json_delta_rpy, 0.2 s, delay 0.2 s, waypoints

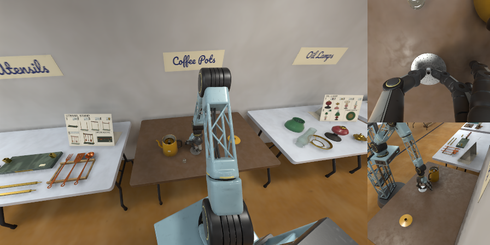R 611 -206 26, -2 0 -100, 97 23 -2, 12, tips 0 -19 176, 30 103 172, 0 16 177, -30 106 171. Camera 18 169 910, 70 -31 -64, -40 -92 0

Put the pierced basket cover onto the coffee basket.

{"arm": {"position": {"x": 0.6, "y": 0.7, "z": 23.2}, "rotation": {"roll": -0.1, "pitch": -0.5, "yaw": 0.5}, "grip": 0.00, "thumb": {"thumb_x": 0.0, "thumb_y": 5.3, "thumb_z": -1.7}, "index": {"index_x": 0.0, "index_y": -7.8, "index_z": 3.3}, "middle": {"middle_x": 0.0, "middle_y": -7.5, "middle_z": -2.6}, "ring": {"ring_x": 0.0, "ring_y": -1.6, "ring_z": 0.8}}}
